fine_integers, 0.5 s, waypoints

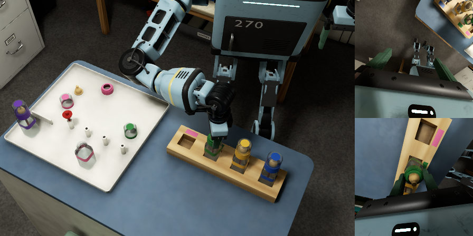R 446 -127 912, 1 -1 -100, -98 -20 0, 45. L 273 207 1197, 0 0 -100, 0 -100 0, 110. Base. Camera 1186 -163 2019, -59 -7 -81, -12 99 0
44597,-12734,91220,24293,-19911,128,4534,27297,20711,119686,31382,-10,41,11000,0,0,0

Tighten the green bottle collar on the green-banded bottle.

44498,-12810,91179,25145,-18749,46,6034,27275,20653,119670,31386,-10,43,11000,-3,2,-1
